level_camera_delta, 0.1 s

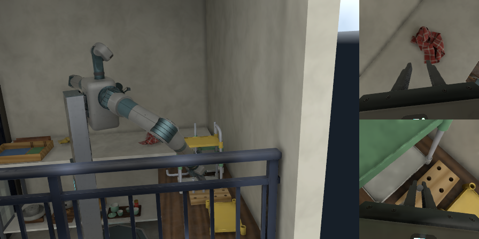R 107 896 1705, 37 87 32, 66 0 -75, 15. L -437 648 2532, 29 90 32, 75 0 -66, 46. Base. Camera 972, -1 27 96, 100 5 0

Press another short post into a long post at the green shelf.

R501500500500500500485 L500500500 B500500500
